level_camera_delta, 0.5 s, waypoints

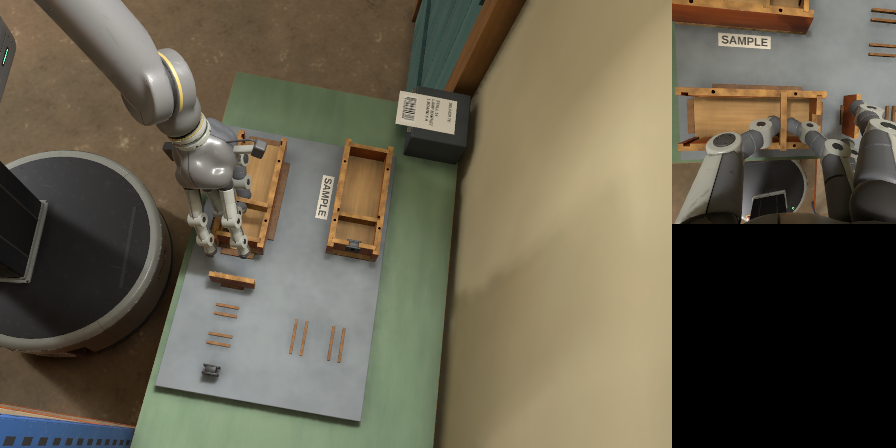R -84 881 392, 33 93 -14, -19 -8 -98, 3, tips 0 -15 176, 30 94 176, 0 11 177, -30 96 176. Base. Camera 969, 9 93 37, 100 -9 0

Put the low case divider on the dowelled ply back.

R500507499500500500497t500508497i500500501m500488495r500500500 B500500500
